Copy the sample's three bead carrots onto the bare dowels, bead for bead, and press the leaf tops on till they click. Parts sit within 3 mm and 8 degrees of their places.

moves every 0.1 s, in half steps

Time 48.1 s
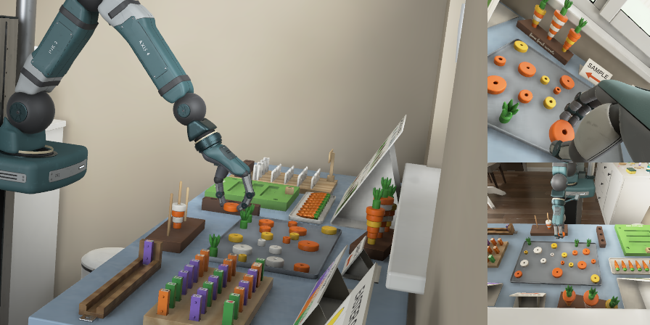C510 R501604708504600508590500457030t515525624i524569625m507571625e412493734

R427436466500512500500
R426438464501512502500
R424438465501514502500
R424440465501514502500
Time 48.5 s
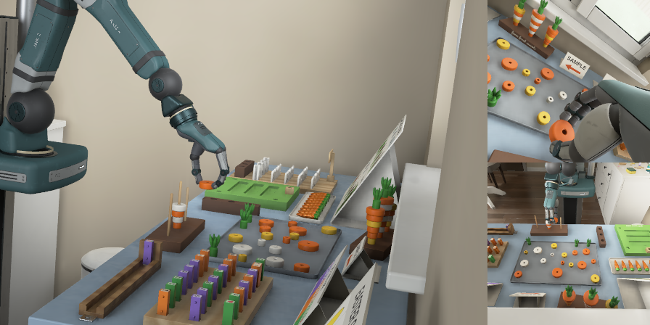C510 R488592703505600508586500449030t515525624i524569625m507571625e395486738

R423446463500514500500
R428460464501514502500
R449488473501510502500
R473514485501506502500
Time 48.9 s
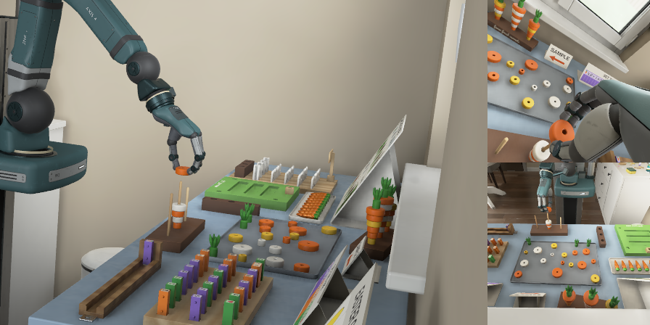C510 R474584697506600507581500441030t515525624i524569625m507571625e382484743

R490518491
hold
hold
hold
hold
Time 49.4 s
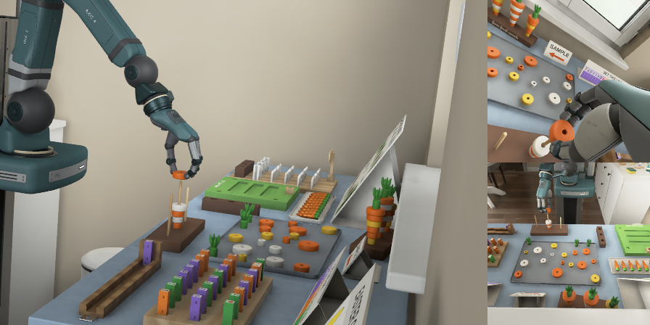C510 R473587696505600507580500440030t515525624i524569625m507571625e382484742

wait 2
R502502499
R502506499
R500510500
R500510500
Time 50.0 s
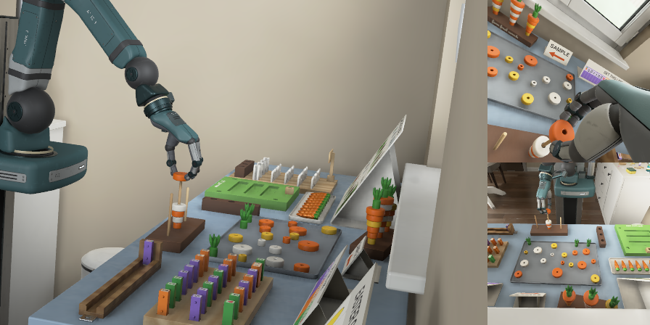C510 R473588696505600507580500440030t515525624i524569625m507571625e383484742

R500510500
R500508500
R500506500
hold
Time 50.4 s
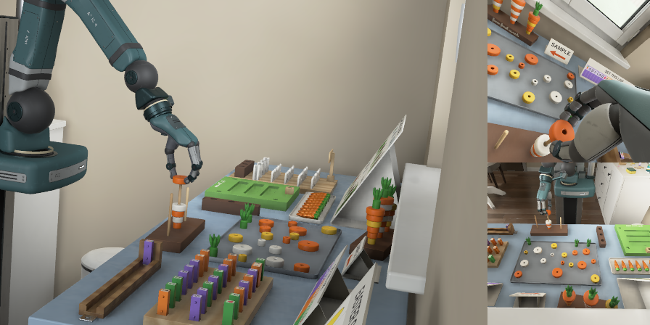C510 R473590696505600507580500440030t515525624i524569625m507571625e384484741

hold
hold
R500524500
R500546500
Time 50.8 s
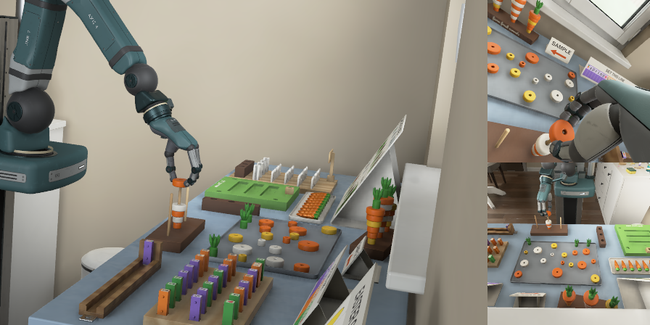C510 R473593696505600507580500440030t515525624i524569625m507571625e385484741

R500556500
R498548501
R497530499
hold
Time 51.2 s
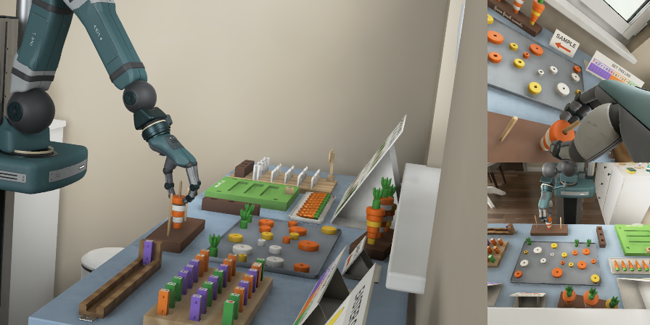C510 R473601696505600507580500440030t515525624i524569625m507571625e392485737

R500500500
hold
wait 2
R500502500t500506499i500497500m500497499
R500504500t500501500i500499500m500499500
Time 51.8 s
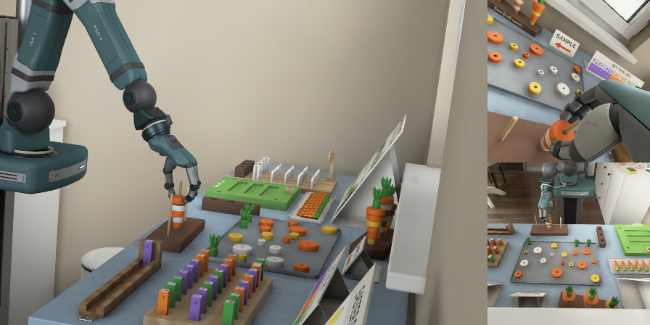C510 R473601696505600507580500440031t515524624i524569625m507571625e392486737

Rt500498500i500502500m500502500
R500498500t500496500i500504500m500504500
R499476498t500492500i500509500m500508500
R501450497t500492500m500507500
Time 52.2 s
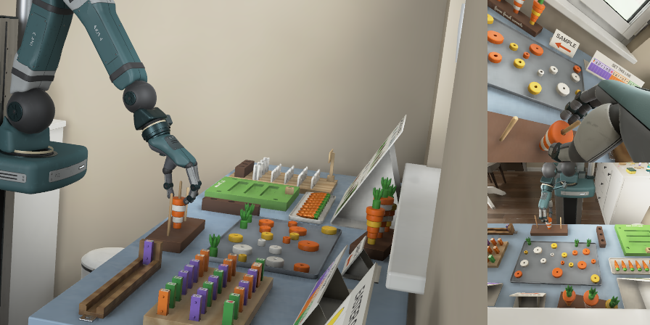C510 R473600696505600507580500440039t515520624i524574625m507575625e391485737

R506422498i500505500m500504500
R517414493498498501500t500498500
R546448476496494501500
R577492460495492504500
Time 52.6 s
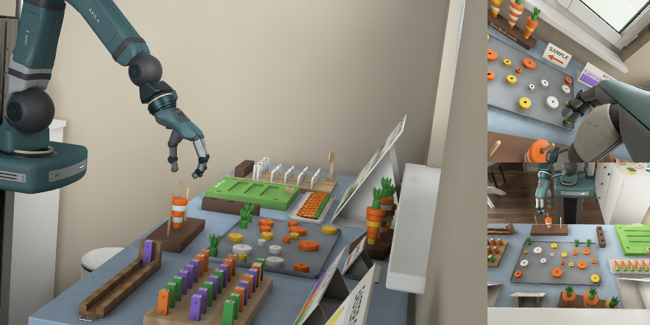C510 R475586695505600506581500441049t515515624i524579625m507579625e386484740

R595526452495490504500
R595536452494490502500
R591542454494492502500
R590548454494492502500
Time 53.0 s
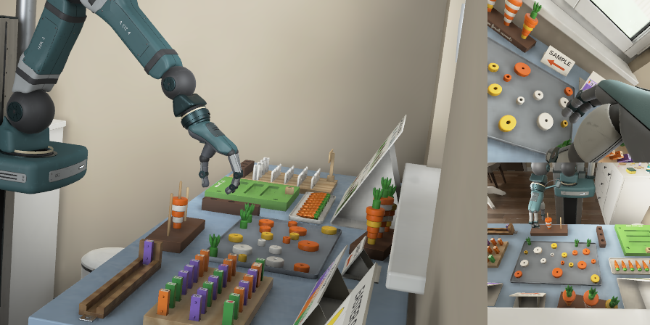C510 R496591683501600503585501448049t515515624i524579625m507579625e405490730

R578560459494492502500
R562570467496494500500
R538566481497496499500
R516552492
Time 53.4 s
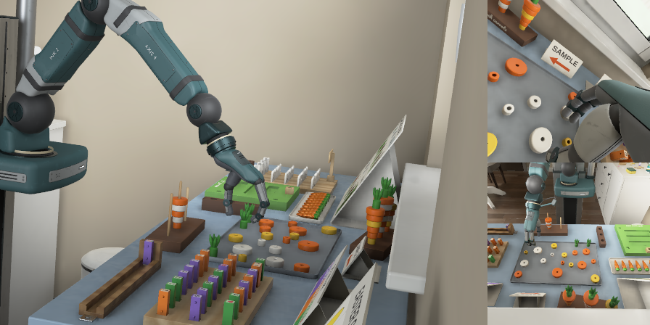C510 R509605676499600501587501451049t515515624i524579625m507579625e420500722

R504530499
R500512500499500498500
hold
hold
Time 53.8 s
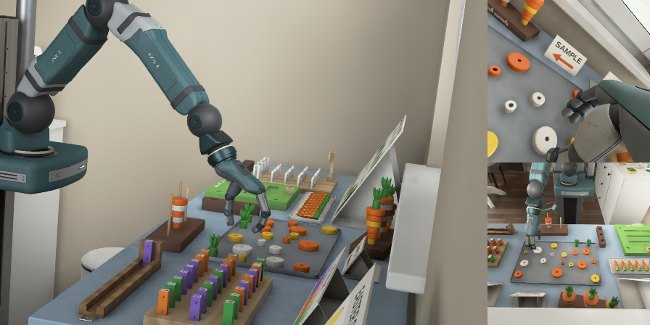C510 R510608676500600500587500452049t515515624i524579625m507579625e422502721

R502518499
R502536499
R502548499
R500548500
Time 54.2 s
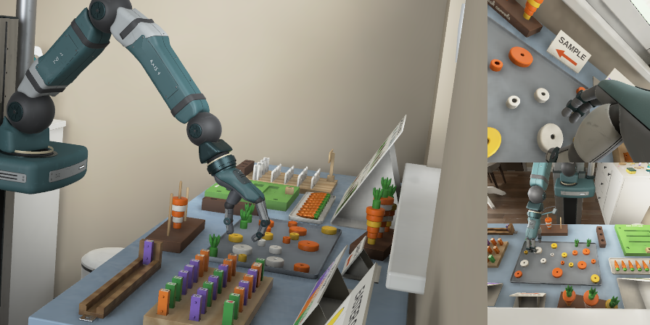C510 R510614676500600500587500452049t515515624i524579625m507579625e424505719

R498540501
R500528500
R500516500
hold
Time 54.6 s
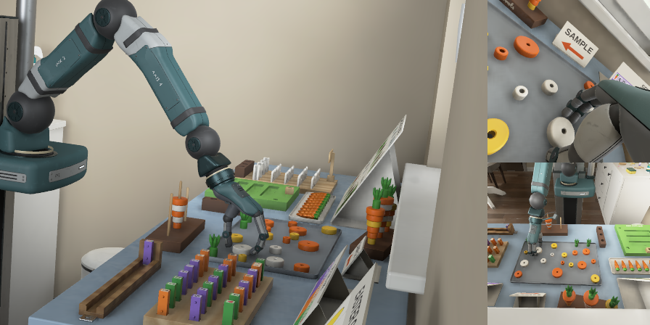C510 R510621676500600500587500452049t515515624i524579625m507579625e427507718

hold
hold
Rt500506500i500495500m500495500
hold
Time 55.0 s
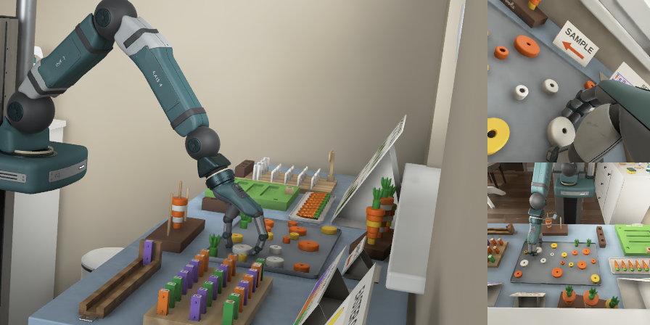C510 R510621676500600500587500452044t515517624i524576625m507577625e427508718

Rm500495500
Rt500504500i500495500m500495500
Rt500500499i500499500m499500500
Rt500505499i500498500m499498500
Rt501511498i499497499m500497499
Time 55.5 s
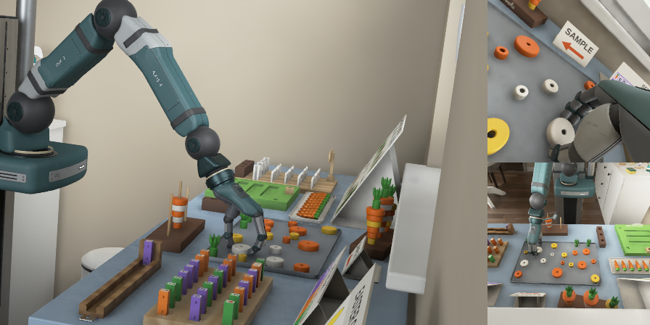C510 R510621676500600500587500452039t515519624i524573625m506574625e427508718

Rt501513498i499495499m500495498
Rm500495498
Rt500512498i499493499m500493498
hold
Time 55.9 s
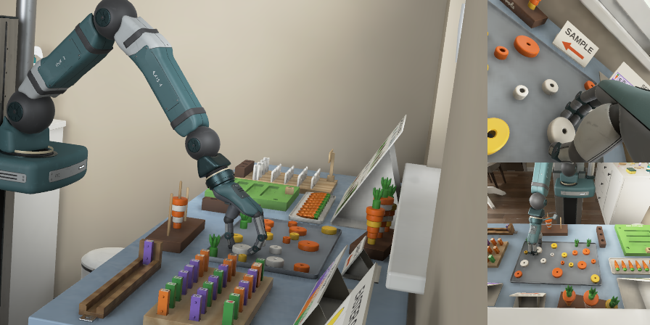C510 R510621676500600500587500452036t515522624i524573625m506574625e427508718

hold
hold
R493480503
R482460509
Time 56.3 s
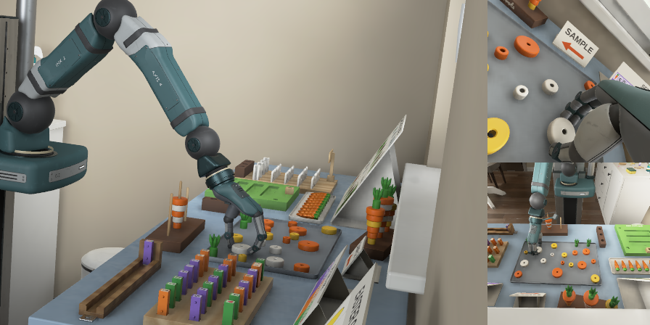C510 R510620676500600500587500452036t515522624i523572625m506573625e426507718

R464438518
R448430527
R436424534
R432424535
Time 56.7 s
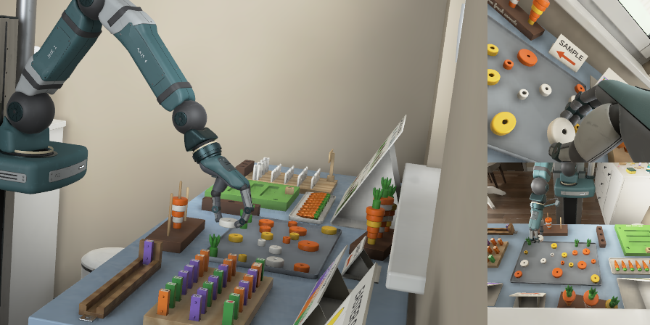C510 R500606681500600500587499451036t515522624i523572625m506573625e414496725

R432426535
R432426535
R432426535
R430430536
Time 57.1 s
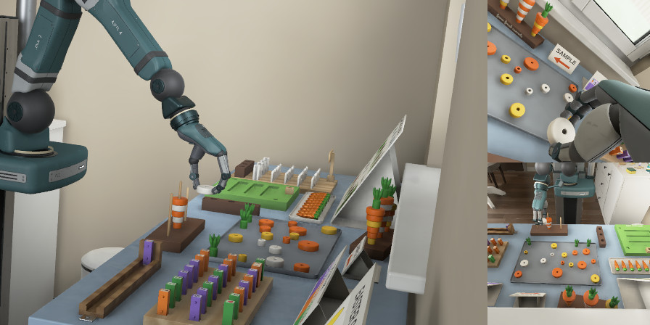C510 R488592688501600500587499451036t515522624i523572625m506573625e396487735

R428448536
R432472535501502502500
R455504522
R480526510
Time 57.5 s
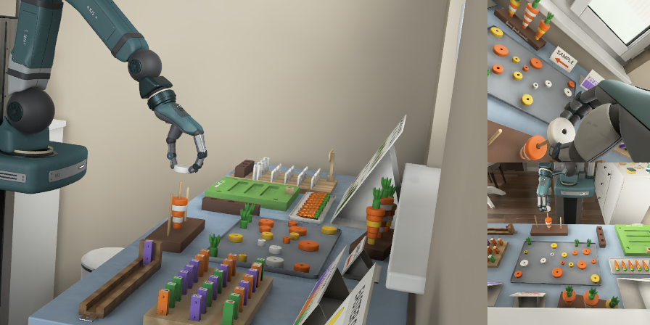C510 R473584696501600500587499451036t515522624i523572625m506573625e382484743

R496524501501500502500
R500510500
hold
R500500500
